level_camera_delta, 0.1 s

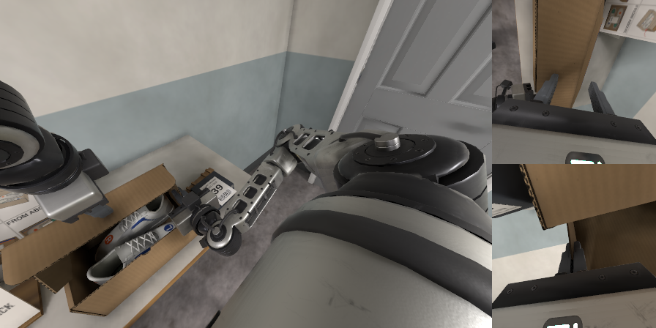R -195 383 284, -72 16 67, -68 -1 -73, 2. L -279 251 177, -32 90 30, -66 -44 61, 59. Base. Head -48 44. Camera 552, 0 69 73, 100 0 0

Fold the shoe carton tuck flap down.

R500499500498500499498 L494524505511501513501 B500500500 E500500
